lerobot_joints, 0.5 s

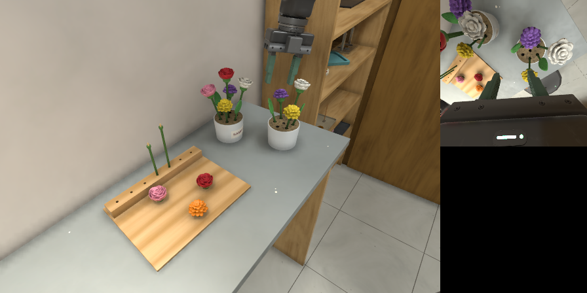R joints -9 48 51 12 84 14, 678 81 225, -8 20 -98, -11 -98 -19, 52. Torso joints 506. Camera 73 385 541, 76 -16 -63, -26 -96 -6
{"j1.pos": -9.0, "j2.pos": 47.9, "j3.pos": 50.8, "j4.pos": 12.2, "j5.pos": 84.3, "j6.pos": 13.5, "grip.pos": 48, "t1.pos": 506.1}

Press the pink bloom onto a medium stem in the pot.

{"j1.pos": -21.5, "j2.pos": 47.6, "j3.pos": 59.3, "j4.pos": 9.1, "j5.pos": 73.4, "j6.pos": 22.8, "grip.pos": 58, "t1.pos": 506.1}
